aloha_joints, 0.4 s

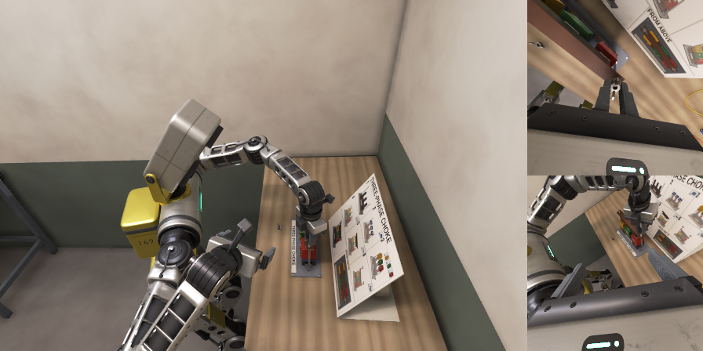R joints 93 109 -45 128 -30 79 -17, 245 -264 394, 38 72 -58, 83 -54 -13, 110. L joints 104 -12 -96 60 -74 89 86, 445 -122 181, 0 0 -100, 26 -96 0, 16. Torso joints 420. Base. Camera 251 -742 988, 8 77 -63, 98 -16 -8
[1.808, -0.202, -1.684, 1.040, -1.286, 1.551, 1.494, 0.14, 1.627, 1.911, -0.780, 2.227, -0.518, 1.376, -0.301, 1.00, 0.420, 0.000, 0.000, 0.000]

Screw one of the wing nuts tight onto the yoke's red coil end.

[1.798, -0.200, -1.691, 1.048, -1.293, 1.538, 1.499, 0.00, 1.627, 1.910, -0.779, 2.227, -0.518, 1.376, -0.301, 1.00, 0.420, 0.000, 0.000, 0.000]
